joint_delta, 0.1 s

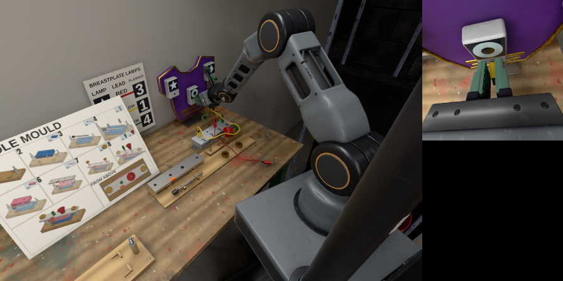R joints -1 46 97 140 25 28, 692 62 132, 81 28 -52, 33 -94 0, 11. Torso joints 575. Base. Camera -120 401 618, 70 -33 -63, -45 -89 -2

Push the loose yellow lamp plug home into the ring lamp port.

R495512480502499502489 B500500500
